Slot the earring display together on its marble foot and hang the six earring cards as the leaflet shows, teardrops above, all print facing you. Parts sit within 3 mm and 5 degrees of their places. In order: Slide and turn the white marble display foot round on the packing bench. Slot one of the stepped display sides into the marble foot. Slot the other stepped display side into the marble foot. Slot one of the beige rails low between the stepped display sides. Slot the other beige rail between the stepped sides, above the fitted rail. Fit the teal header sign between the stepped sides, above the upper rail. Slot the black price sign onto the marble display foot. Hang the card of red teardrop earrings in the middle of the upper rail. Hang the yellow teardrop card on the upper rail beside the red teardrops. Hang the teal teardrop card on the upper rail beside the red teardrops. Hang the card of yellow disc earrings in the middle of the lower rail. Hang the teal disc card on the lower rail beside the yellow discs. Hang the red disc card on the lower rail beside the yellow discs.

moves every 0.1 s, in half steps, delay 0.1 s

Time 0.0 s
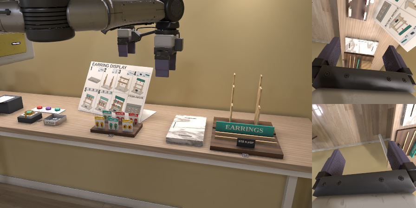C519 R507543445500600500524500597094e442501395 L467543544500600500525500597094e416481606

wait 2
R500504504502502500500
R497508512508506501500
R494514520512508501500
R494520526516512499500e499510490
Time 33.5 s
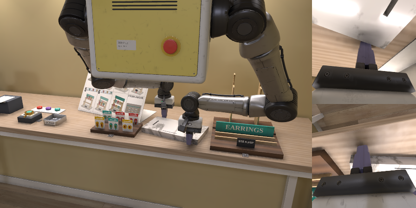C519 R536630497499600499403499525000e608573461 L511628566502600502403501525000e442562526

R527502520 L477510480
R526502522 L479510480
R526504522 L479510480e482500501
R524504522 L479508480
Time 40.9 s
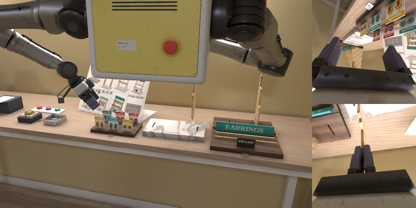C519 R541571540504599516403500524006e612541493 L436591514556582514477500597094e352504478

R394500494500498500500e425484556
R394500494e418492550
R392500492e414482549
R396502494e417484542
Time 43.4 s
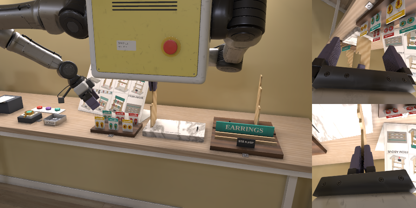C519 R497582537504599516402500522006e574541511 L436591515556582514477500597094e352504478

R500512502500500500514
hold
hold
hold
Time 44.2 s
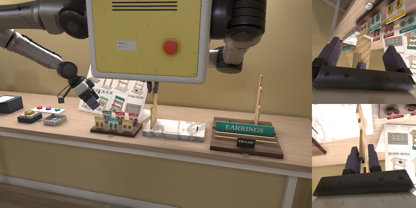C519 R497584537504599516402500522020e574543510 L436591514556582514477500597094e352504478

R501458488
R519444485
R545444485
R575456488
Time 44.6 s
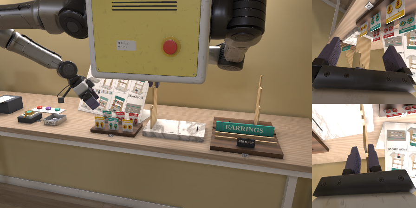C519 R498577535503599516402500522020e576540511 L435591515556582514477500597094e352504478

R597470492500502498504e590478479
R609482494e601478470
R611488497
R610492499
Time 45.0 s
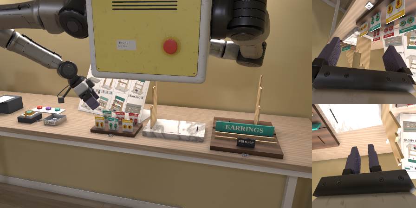C519 R519569533504599517403500523020e593536507 L436591515556582514477500597094e352504478

R610494499
R610496499500502500500
R610496499
R610496499e581474434
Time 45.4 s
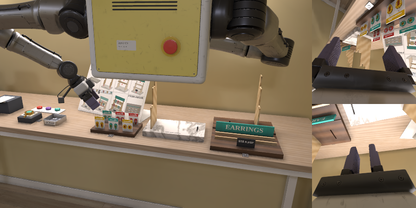C519 R543568533504599517403500523024e614533496 L436591514556582514477500597094e352504478

R610496501
R612496501500502500500
R610498501
R610498501
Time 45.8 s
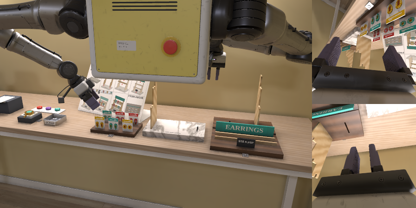C519 R566567532504599517403500524024e630528481 L436591515556582514477500597094e352504478

R610498501500502498500
R610500501
R612500501e537472433
R612502503e531472438
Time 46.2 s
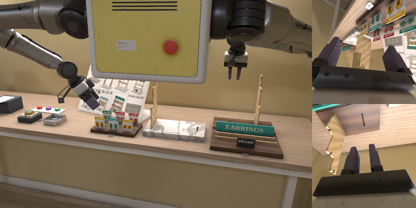C519 R589567533505599517403500525024e640524465 L436591514556582514477500597094e352504478

R610506503
R604516506500502500500
R596526509
R569534511
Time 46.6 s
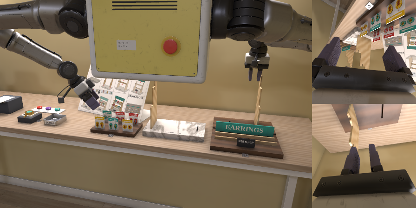C519 R612569533504599516403500526024e646519453 L436591514556582514477500597094e352504478

R539536511
R513524507
hold
R500500500
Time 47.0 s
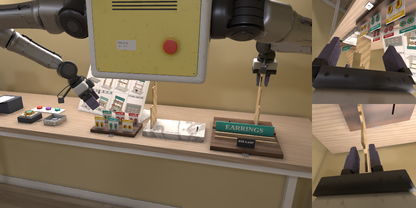C519 R620575535505599517403500526024e646521451 L436591514556582514477500597094e352504478

hold
R500504500
R500524500
R500542500
R500544500
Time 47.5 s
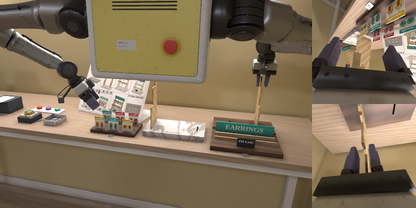C519 R620577535505598517403500526024e646521452 L436591515556582514477500597094e352504478

R500530500
R500516500
hold
hold
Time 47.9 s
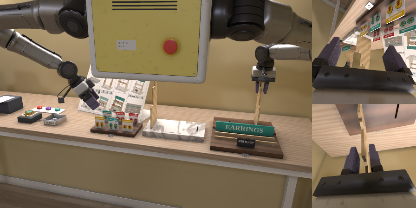C519 R620584535505599516403500526024e645524452 L436591514556582514477500597094e352504478

R500498500500500500476
hold
R500500500
hold
hold
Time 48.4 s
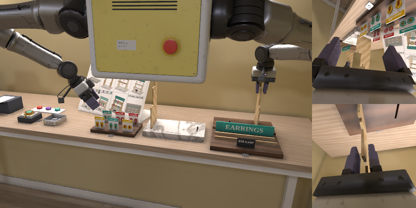C519 R620584535505599517403500526017e645524452 L436591514556582514477500597094e352504478

hold
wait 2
R500496500
R500480500
R498462500
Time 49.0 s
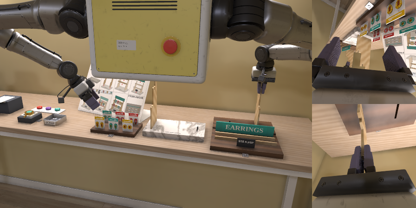C519 R620584535505599516403500526006e645524452 L436591514556582514477500597094e352504478

R484452499
R462452497e501482510
R432456493
R408462491500498500500
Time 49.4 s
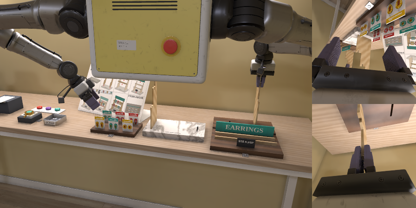C519 R616575535505598517403500526006e646521452 L436591514556582514477500597094e352504478

R396470490
R392476492502498500500
R392480490
R393482488500498502500e471512558
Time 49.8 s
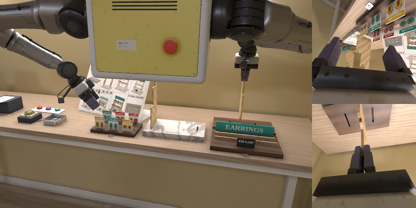C519 R596568533505598517403501525006e643522460 L436591514556582514477500597094e352504478

R393488486500498502500e467512562
R393498486500498500500e461518565
R393510484500498500500e453524567
R395520482500498500500
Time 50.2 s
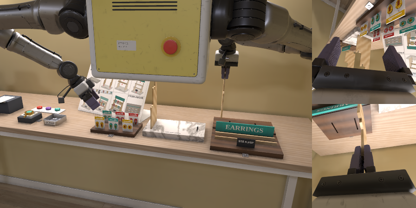C519 R573566530505598518403500524006e636525473 L436591514556582514477500597094e352504478

R401532482
R413542483
R439544487
R466538493
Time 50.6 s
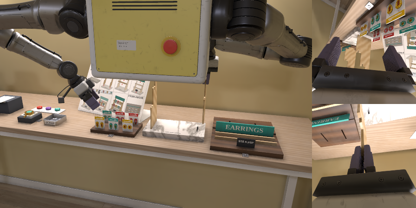C519 R552572526505598518403500523006e624533485 L436591515556582514477500597094e352504478

R488524497
R498508498500498500500
hold
hold
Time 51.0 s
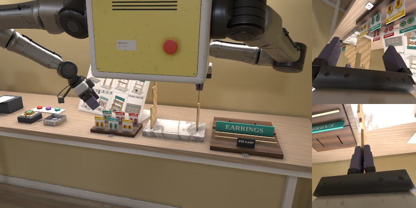C519 R548577525504598518403500523006e621537486 L436591514556582514477500597094e352504478

R500504498
R498506496
R498510496
R500510500
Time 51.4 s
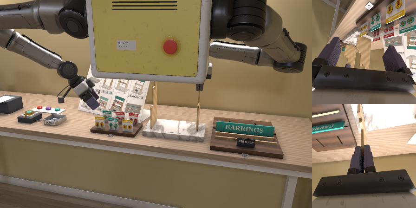C519 R548578525504598517402500522006e621537486 L436591514556582514477500597094e352504478

R500512502
R500510500
R500508500
hold
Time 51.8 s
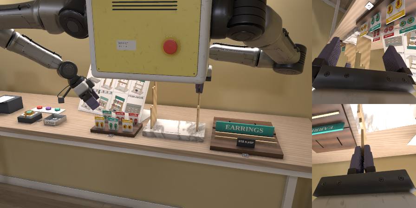C519 R548580525504598518402500522006e621538486 L436591514556582514477500597094e352504478

R500500500
hold
R500500500
R500506500
R500514500
R500516500
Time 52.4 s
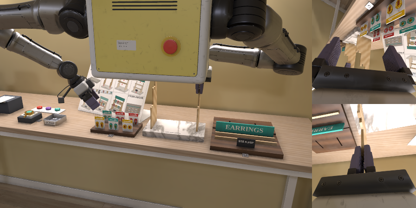C519 R548581525504598518402500522006e621539485 L436591515556582514477500597094e352504478

R500512500500500500514
R500506500
hold
hold
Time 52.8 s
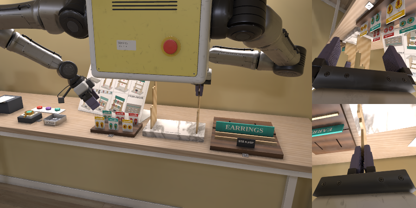C519 R548584525504598518402500522006e621540485 L436591515556582514477500597094e352504478

hold
hold
R500496500
R498478494
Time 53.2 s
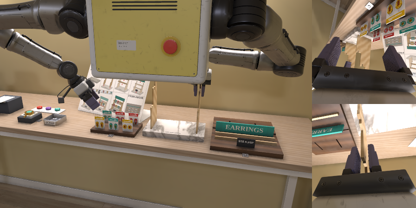C519 R548584525504598517402500522020e621540485 L436591514556582514477500597094e352504478

R499460486
R510456481500496500500
R522466478500488500500
R532488474498478498500e536476473
